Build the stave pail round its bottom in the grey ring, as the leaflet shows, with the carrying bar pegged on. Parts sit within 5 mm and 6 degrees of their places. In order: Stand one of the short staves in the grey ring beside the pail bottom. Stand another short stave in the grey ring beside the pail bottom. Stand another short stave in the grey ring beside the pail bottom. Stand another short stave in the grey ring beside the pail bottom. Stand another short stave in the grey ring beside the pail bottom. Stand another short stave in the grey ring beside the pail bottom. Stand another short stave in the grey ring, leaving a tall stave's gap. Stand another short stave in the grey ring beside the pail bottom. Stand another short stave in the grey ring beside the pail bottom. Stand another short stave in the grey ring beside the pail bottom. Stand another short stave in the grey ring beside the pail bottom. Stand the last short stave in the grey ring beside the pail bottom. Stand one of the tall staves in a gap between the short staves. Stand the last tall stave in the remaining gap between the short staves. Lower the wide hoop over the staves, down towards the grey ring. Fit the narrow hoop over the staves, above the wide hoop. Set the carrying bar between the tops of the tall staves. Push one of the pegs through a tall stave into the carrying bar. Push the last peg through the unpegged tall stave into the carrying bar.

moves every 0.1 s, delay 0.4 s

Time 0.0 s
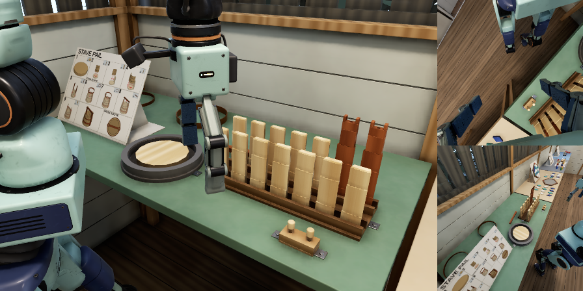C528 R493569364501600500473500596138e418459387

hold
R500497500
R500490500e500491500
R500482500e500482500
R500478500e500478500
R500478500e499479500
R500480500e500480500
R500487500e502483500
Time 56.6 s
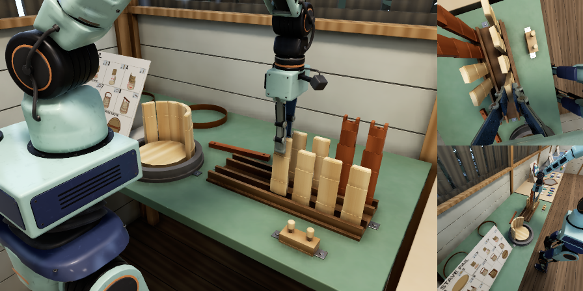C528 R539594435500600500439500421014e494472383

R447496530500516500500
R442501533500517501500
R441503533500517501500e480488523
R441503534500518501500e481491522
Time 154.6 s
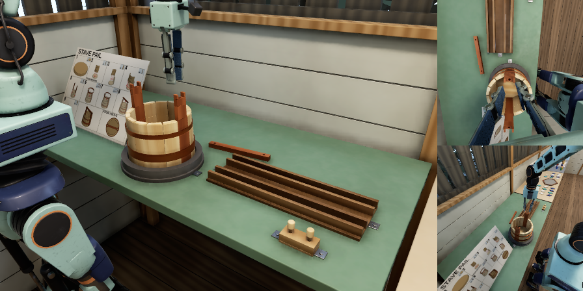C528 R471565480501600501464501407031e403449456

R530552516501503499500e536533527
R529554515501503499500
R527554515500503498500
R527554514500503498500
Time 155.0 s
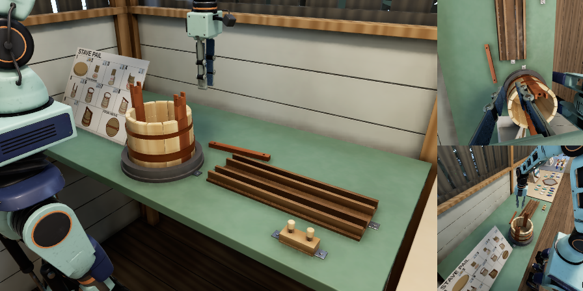C528 R494575492499600500457500410031e423460470

R527555514501503499500
R523551513501502499500
R517543509500502499500
R510527505
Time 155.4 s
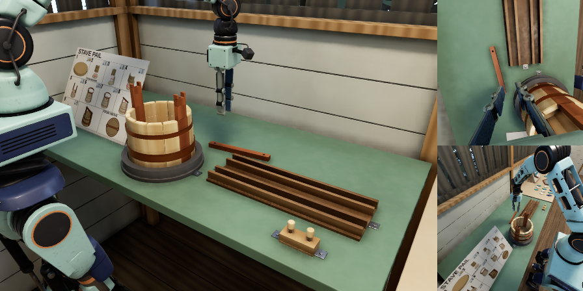C528 R507597498499600500453499412031e439476481

R504513502
hold
R499500500501500499500
R500500500
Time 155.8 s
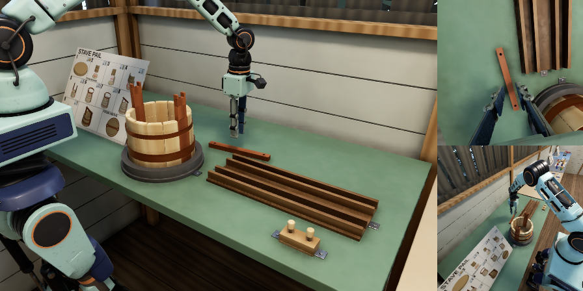C528 R517618504499600499450499414031e451494486

hold
R499506500
R498516500
R498523500500499500500e504514506
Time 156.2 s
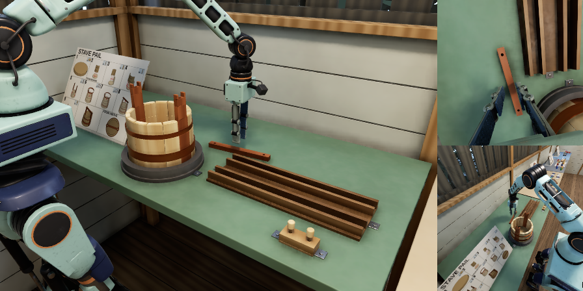C528 R518621504500600500449499414031e452496486

R499524500
R500517500
R501508499
hold
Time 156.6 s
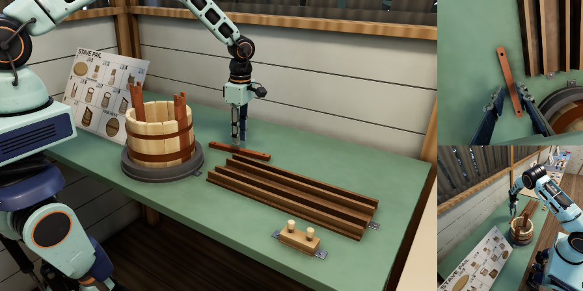C528 R517625504500600500449500414031e453498486

hold
hold
R500500501500500500469
hold
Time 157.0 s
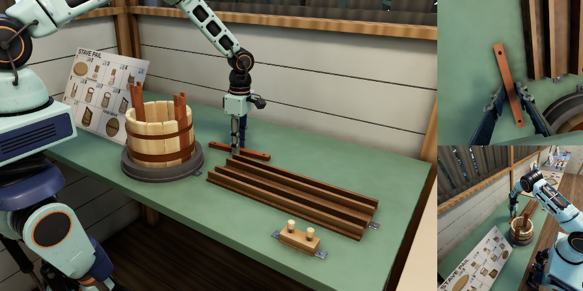C528 R517632504500600500450500413031e455503488

hold
hold
hold
hold
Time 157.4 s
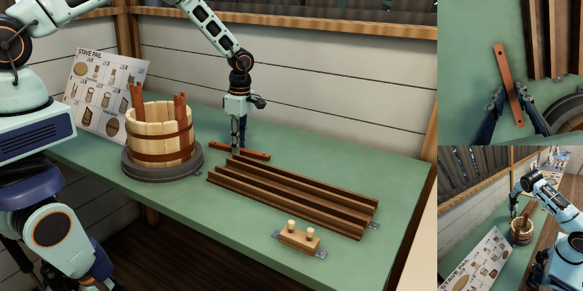C528 R517632504500600500450500413024e455503488

R499490499
R499473499
R496456499499501500500
R489446497498501501500
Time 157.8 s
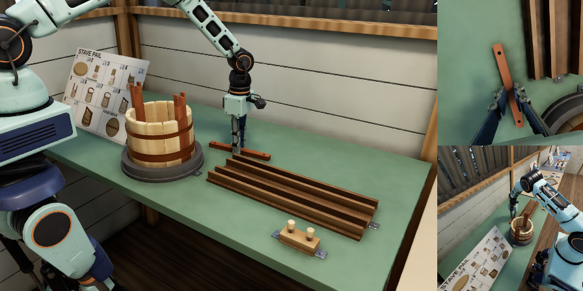C528 R517632504500600500450500413019e455503488

R483441496498501502500
R478439494498501502500e470460494
R473439493497501503500e466461494
R468440493496501503500
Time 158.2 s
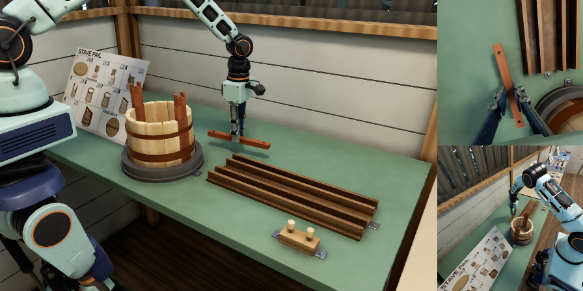C528 R516619504501600500449500414019e451495487

R463444491495502504500
R456451488495503504500
R449460487494503504500
R443467485493503505500
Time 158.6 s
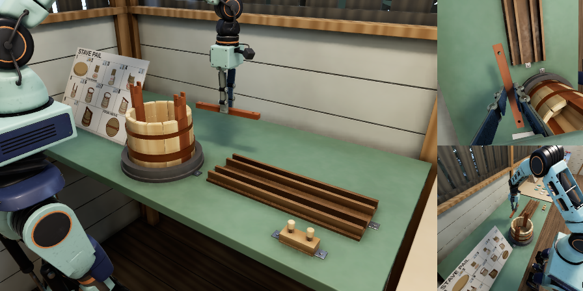C528 R505592501499600497448497415019e438477483

R439476484493503505500
R437484483493504505500
R441492484493503505500
R451499487494503504500
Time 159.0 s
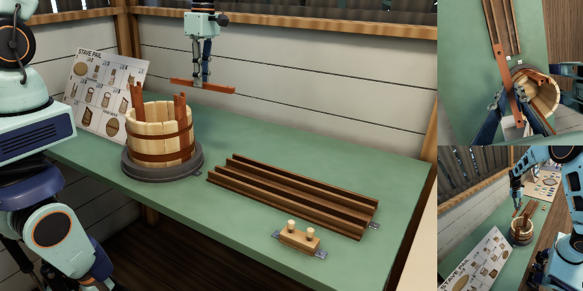C528 R485572496494599491445489417019e421461477

R468503492496502503500
R486502496
hold
hold
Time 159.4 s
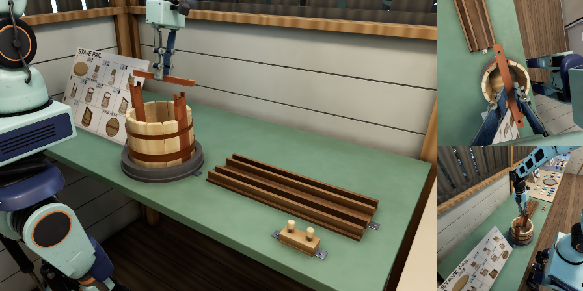C528 R459567490488598482442479421019e405452467

hold
hold
R504507509500500501500
R508513516
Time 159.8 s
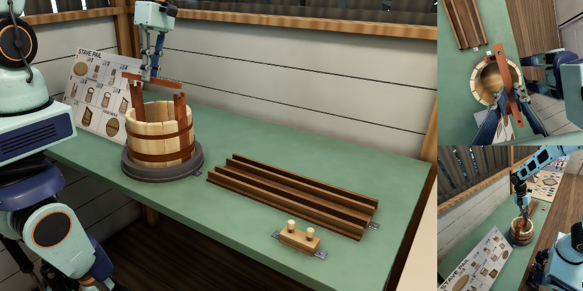C528 R454567489486597480442475423019e402451464

R507515512
R502511504
R501505502
R502502504501500499500
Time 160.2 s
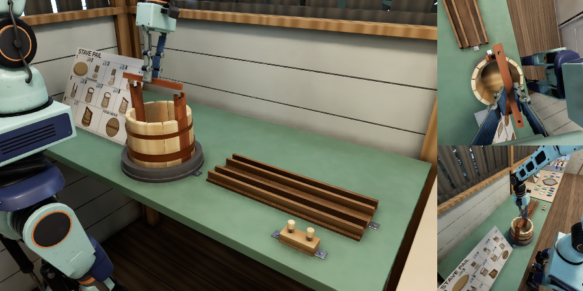C528 R455569491485597480442475423019e403451466

R502501503505500496500
R499501500511500492500
R498501497515500490500
R498503497514500490500
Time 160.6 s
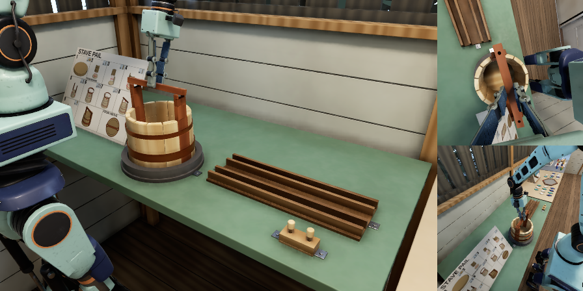C528 R457573494485597480442475423019e406454471

R498506498508500494500
R499508498
R500506499
hold
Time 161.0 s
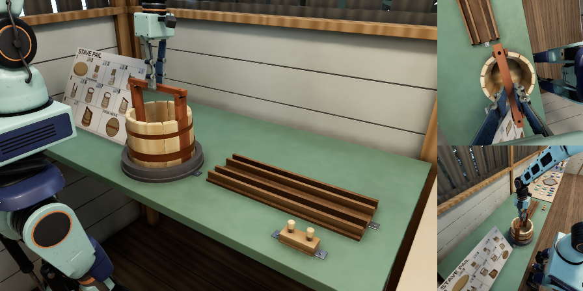C528 R456574493497600496440495420019e401450463

hold
R500504500500500500519
hold
hold
hold
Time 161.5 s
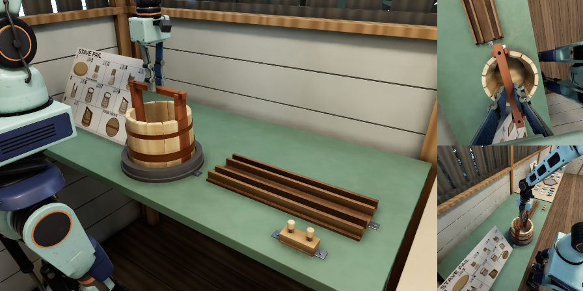C528 R456576493500600501440501420019e399449458

hold
R500499500
R500491500
R501477499
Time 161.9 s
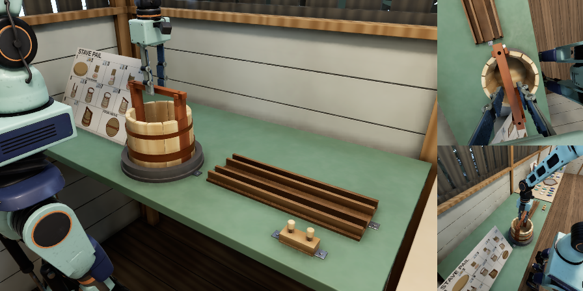C528 R456577493500600501440501420038e399449459

R506469493
R515471484
R526483473
R535497462
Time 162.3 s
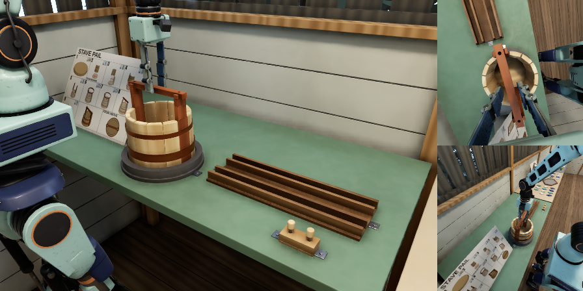C528 R456574493500600501440501420038e399449458

R540508456499500501500
R540514456
R540518456e531510518
R539520457e535513517
